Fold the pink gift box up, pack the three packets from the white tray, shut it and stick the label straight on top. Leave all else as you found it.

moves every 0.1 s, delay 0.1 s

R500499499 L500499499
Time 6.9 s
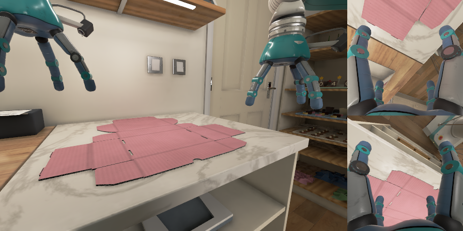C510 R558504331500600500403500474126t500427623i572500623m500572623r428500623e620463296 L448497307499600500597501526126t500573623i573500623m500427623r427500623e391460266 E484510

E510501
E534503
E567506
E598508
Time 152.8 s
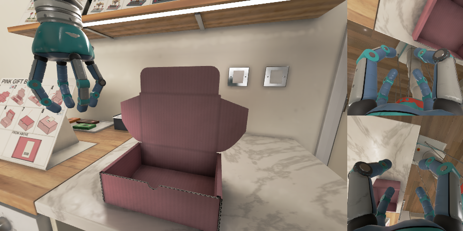C514 R576492284500600500420500440061t500462623i537500623m500537623r463500623e623457235 L454509318501600501564499577044t500528623i528500623m500471623r471500623e383462308 E524514

B497499489
R499499502 B497499486
B495499482
B493498476
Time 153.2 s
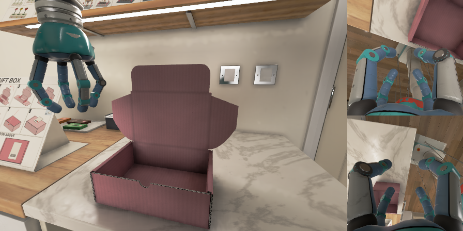C514 R576492284500600499420500440061t500462623i537500623m500537623r463500623e623457233 L454510318500600500564500577044t500528623i528500623m500471623r471500623e382462306 E524514

R500499499 B492498468
B491497460
R501499499 L501499500 B490496454
B488495446
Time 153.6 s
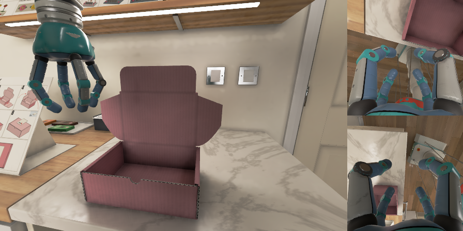C514 R576492284500600500420500440061t500462623i537500623m500537623r463500623e623457234 L454510318500600500564499577044t500528623i528500623m500471623r471500623e382462305 E524514

B487494439
B486493431
R500499499 B485492424
B484491415
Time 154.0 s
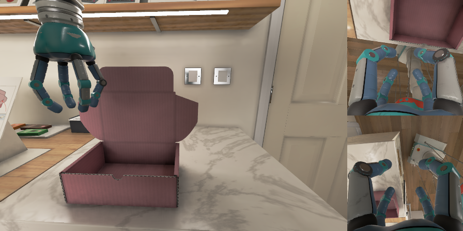C514 R576492284500600500420500440061t500462623i537500623m500537623r463500623e623457235 L455510318500600500564499577044t500528623i528500623m500471623r471500623e382462305 E524514

R500498499 B483490408
L501499500 B483489402
L501499500 B483487397
B483486394
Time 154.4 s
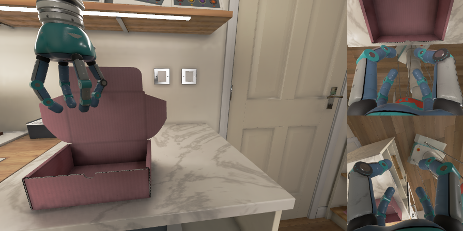C514 R577492284500600500420500440061t500462623i537500623m500537623r463500623e623457232 L455510318500600500564499577044t500528623i528500623m500471623r471500623e383462307 E524514

R500499499 B482484391
B481482389
L500498499500501500500 B481480389
B480478389
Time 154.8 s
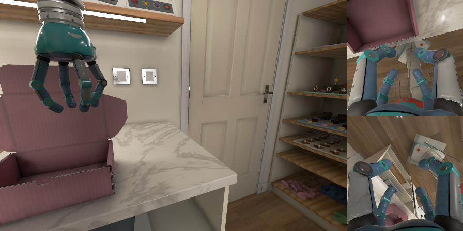C514 R577492283500600500420500440061t500462623i537500623m500537623r463500623e623457236 L455510318500600500564500577044t500528623i528500623m500471623r471500623e381462305 E524514

B480476387
R500499499500501500500 B480474387
B479472388
R500499500 B478470388
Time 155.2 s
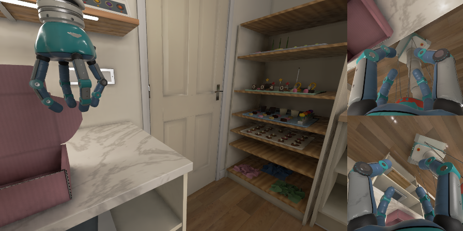C514 R577492283500600500420500441061t500462623i537500623m500537623r463500623e623457236 L455509318500600500565500576044t500528623i528500623m500471623r471500623e381462304 E524514

L500499499 B479468391
B479466393
B479464394
B479462396
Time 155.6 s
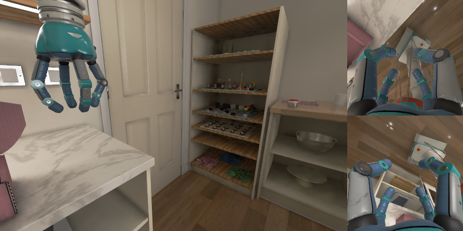C514 R577492283500600500420500441061t500462623i537500623m500537623r463500623e623457236 L455510318500600500565500576044t500528623i528500623m500471623r471500623e381462305 E524514

B480460400
B481457403
B481455407
B482453411
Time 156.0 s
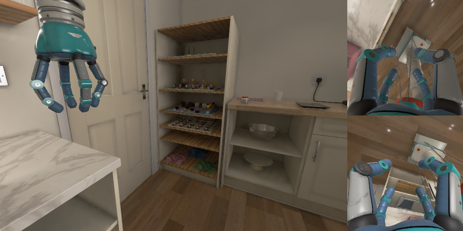C514 R577492283500600500420500441061t500462623i537500623m500537623r463500623e623457231 L455510318500600500565500576044t500528623i528500623m500471623r471500623e383462307 E524514

B483451416
B484449420
B485448425
B488446431
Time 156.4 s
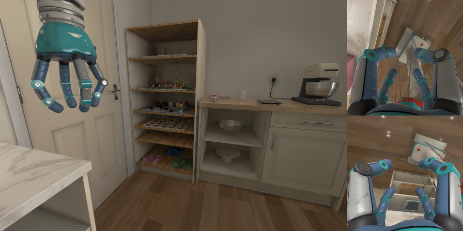C514 R577492283500600500420500441061t500462623i537500623m500537623r463500623e623457234 L455510318500600500565500576044t500528623i528500623m500471623r471500623e382462306 E524514

B491444437
R500499501500499500500 L500499500500499500500 B493443442
B497442447
L499499499 B500441453
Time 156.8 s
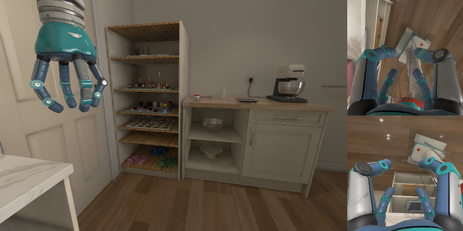C514 R577492284500600500420500440061t500462623i537500623m500537623r463500623e623457233 L455510318500600500564500577044t500528623i528500623m500471623r471500623e383462306 E524514

B503440469
B505440486
R499498500 L498499499
R498499501
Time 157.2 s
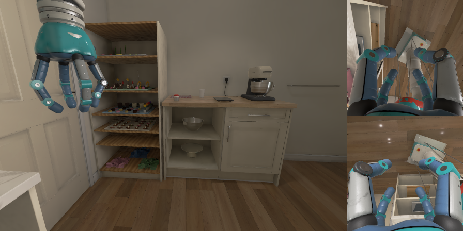C514 R577492284500600500420500440061t500462623i537500623m500537623r463500623e623457231 L455510318500600500564500577044t500528623i528500623m500471623r471500623e383462307 E524514

hold
hold
hold
hold
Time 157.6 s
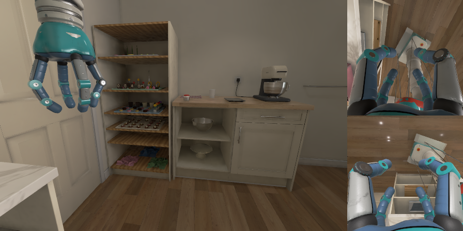C514 R576492284500600500420500440061t500462623i537500623m500537623r463500623e623457233 L455510318501600500564499577044t500528623i528500623m500471623r471500623e383462306 E524514

hold
hold
hold
B500500499
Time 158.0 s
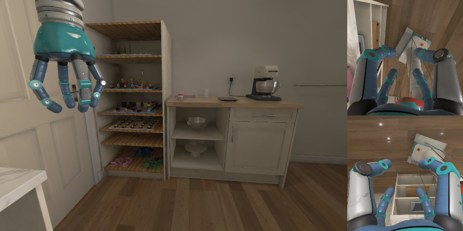C514 R576492284500600500420500440061t500462623i537500623m500537623r463500623e623457231 L455510318500600500564500577044t500528623i528500623m500471623r471500623e383462307 E524514

B496501495
B489500501
B483499510
B473501494
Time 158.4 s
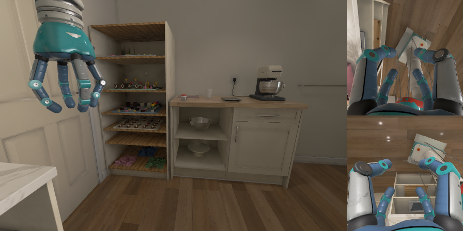C514 R576492284500600500420500440061t500462623i538500623m500537623r463500623e623457232 L455510318500600500564500577044t500528623i528500623m500471623r471500623e383462308 E524514

B463502495
B454502498
B447502501
B441502505
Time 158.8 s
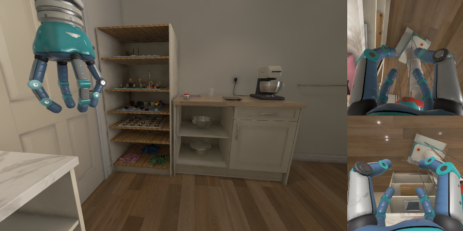C514 R576492284500600500420500440061t500462623i538500623m500537623r463500623e623457232 L455510318500600500564500577044t500528623i528500623m500471623r471500623e383462307 E524514

B436502508
B434502511
B433501513
B433501514
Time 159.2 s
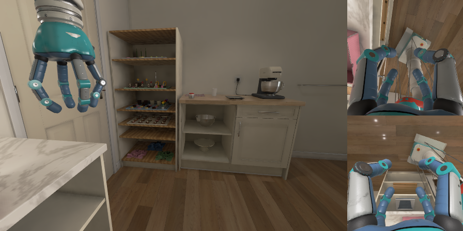C514 R576492284500600500420500440061t500462623i538500623m500537623r463500623e624457235 L455510318500600500564500577044t500528623i528500623m500471623r471500623e385462311 E524514

B435501514
B439502514
B444502513
B451502514
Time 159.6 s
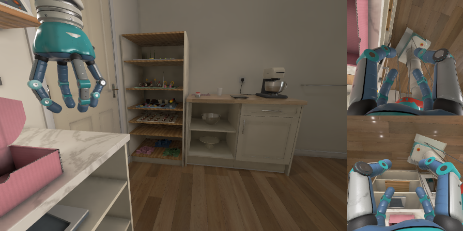C514 R576492284500600500420500440061t500462623i538500623m500537623r463500623e623457232 L455510318500600500564499577044t500528623i528500623m500471623r471500623e383462307 E524514

B458501514
B467501515
B477502513
B486502512
